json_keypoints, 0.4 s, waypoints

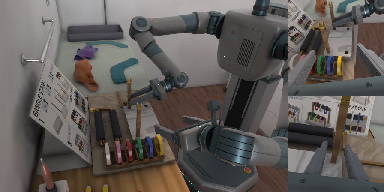R 655 -146 92, 90 -30 -32, -31 -95 0, 40. L 692 200 218, -10 -88 -47, -99 11 0, 100. Base. Camera 1072 590 682, -46 -69 -56, -85 53 4
{"right": {"points": [547.7, -110.2, 130.6, 664.9, -117.1, 91.6, 646.0, -174.5, 91.7]}, "left": {"points": [703.4, 305.5, 274.2, 632.2, 206.5, 218.3, 751.5, 193.6, 218.0]}, "base": [0.0, 0.0, 0.000]}

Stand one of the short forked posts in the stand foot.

{"right": {"points": [519.5, -101.1, 161.2, 636.7, -107.3, 122.0, 618.0, -164.8, 121.9]}, "left": {"points": [703.6, 305.6, 273.9, 632.3, 206.6, 217.9, 751.6, 193.7, 217.5]}, "base": [0.1, -0.1, 0.000]}
